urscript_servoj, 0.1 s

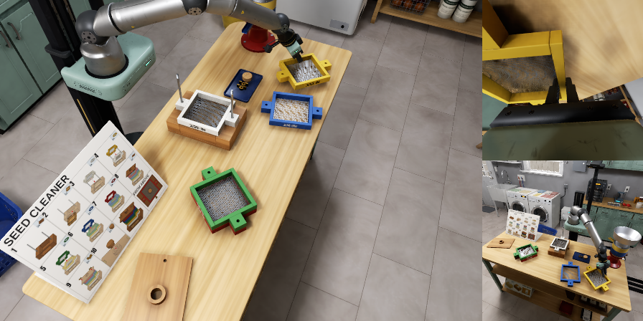R joints -20 66 27 63 -33 27 6, 681 445 40, 35 36 -86, -71 71 0, 12. Torso joints 527. Base. Camera 953 -800 1052, -22 53 -82, 91 41 1
servoj([-0.3409, 1.1580, 0.4770, 1.0922, -0.5799, 0.4770, 0.1038])
rq_move(226)
set_torso([0.527])
set_base([0.000, 0.000, 0.0000])

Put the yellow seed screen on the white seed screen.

servoj([-0.3138, 1.0264, 0.4463, 1.2509, -0.5944, 0.4465, 0.2018])
rq_move(255)
